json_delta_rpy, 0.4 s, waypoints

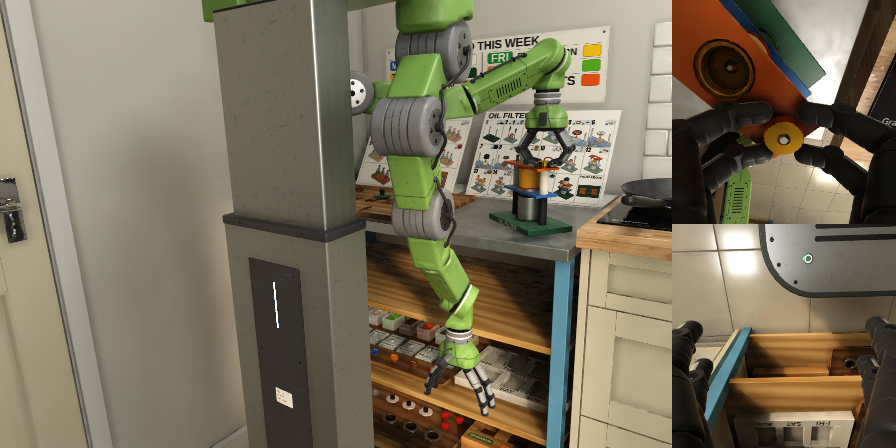R 211 -181 514, 0 0 -100, 0 100 0, 126, tips 18 -74 147, 18 74 147, -18 74 147, -18 -74 147. L 495 -261 1021, 0 0 -100, 15 -99 0, 18, tips 19 17 131, 18 -17 130, -18 -16 130, -18 17 130. Base. Camera -815 -719 1247, 73 63 -25, 64 -76 -6

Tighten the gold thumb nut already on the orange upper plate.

{"right": {"index": {"index_x": 0.0, "index_y": -0.1, "index_z": 0.0}}, "left": {"position": {"x": -0.6, "y": 1.2, "z": -1.4}, "rotation": {"roll": 0.0, "pitch": 0.1, "yaw": 0.1}, "thumb": {"thumb_x": 0.0, "thumb_y": -0.4, "thumb_z": -0.1}, "index": {"index_x": 0.0, "index_y": -1.2, "index_z": -0.1}, "middle": {"middle_x": 0.0, "middle_y": -0.9, "middle_z": 0.3}, "ring": {"ring_x": 0.0, "ring_y": 0.2, "ring_z": 0.2}}, "base": {"forward": -0.1, "left": -0.1, "turn_left": 0.0}}
